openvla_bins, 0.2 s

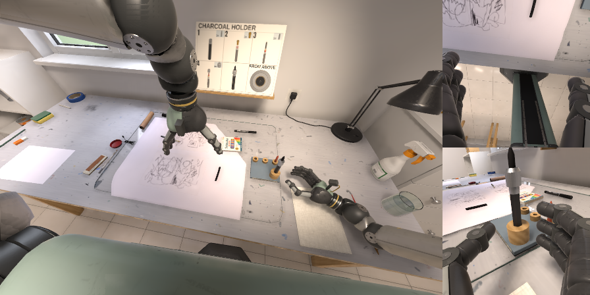R 310 127 636, -77 -49 42, 64 -58 50, 51, tips 0 -35 145, 23 33 147, 0 33 147, -23 33 146. L -80 -1 429, 0 64 77, 99 10 -8, 126, tips 0 76 145, 23 -74 147, 0 -74 147, -23 -74 147. Base. Camera 652, 0 -64 -77

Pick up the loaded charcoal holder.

112 118 136 128 128 128 66 128 129 128 128 127 128 128 127 128 128 127 128 128 128 128 128 128 128 255 128 128 128 128 128 128 128 128 128 128 128 128 128 128 128
